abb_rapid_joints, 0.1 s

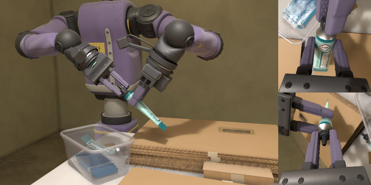R joints 77 5 -81 79 -89 45 -143, 371 188 185, -1 79 -62, 45 -55 -70, 15. L joints 47 61 -35 90 100 -88 -71, 370 227 160, 0 -56 -83, -100 -1 0, 28. Torso joints 327. Camera 957 448 284, -93 -34 -17, -34 94 -2
T_ROB_R: MoveAbsJ [77.1,4.8,-80.9,78.7,-89.2,44.8,-143.1], vmax, fine, tool0;
T_ROB_R: g_MoveTo 14.9;
T_ROB_L: MoveAbsJ [47.1,60.9,-35.3,90.2,100.4,-88.2,-70.9], vmax, fine, tool0;
T_ROB_L: g_MoveTo 27.8;
Set_torso [326.6];

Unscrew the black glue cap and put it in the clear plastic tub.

T_ROB_R: MoveAbsJ [77.1,5.2,-80.9,79.3,-89.6,44.8,-150.9], vmax, fine, tool0;
T_ROB_R: g_MoveTo 13.0;
T_ROB_L: MoveAbsJ [47.1,60.9,-35.3,90.3,100.5,-88.2,-70.9], vmax, fine, tool0;
T_ROB_L: g_MoveTo 25.4;
